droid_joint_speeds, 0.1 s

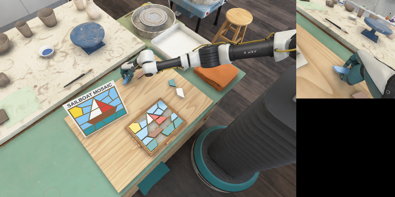R joints 21 51 36 33 -34 48, 378 -780 37, 29 5 -96, 28 -96 3, 10, tips 16 28 124, 15 61 125, 6 44 71, -10 40 63, -21 39 56. Torso joints 460. Base. Camera 701 -212 924, -32 -37 -87, -74 68 -1

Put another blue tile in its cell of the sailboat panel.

[-0.43, 0.18, 0.63, -0.01, -0.25, 0.48, 1.00, 0.000, 0.000, 0.000, 0.000, 0.000, 0.000, 0.000, 0.000, -0.015, 0.000, 0.000, 0.000, 0.000, 0.000, 0.000, 0.000, 0.000, 0.000, 0.00]
